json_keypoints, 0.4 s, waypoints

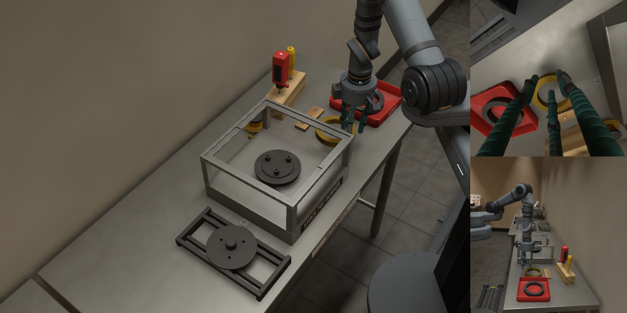R 293 -283 58, 0 -1 -100, 43 90 -1, 45. Base. Camera 609 791 1087, 3 -69 -72, -100 3 -7
{"arm": {"points": [293.1, -281.6, 178.3, 279.4, -312.1, 58.5, 307.4, -253.0, 58.1]}, "base": [0.0, 0.0, 0.000]}

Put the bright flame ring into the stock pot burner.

{"arm": {"points": [293.4, -281.7, 139.3, 279.8, -312.3, 19.5, 307.7, -253.2, 19.1]}}
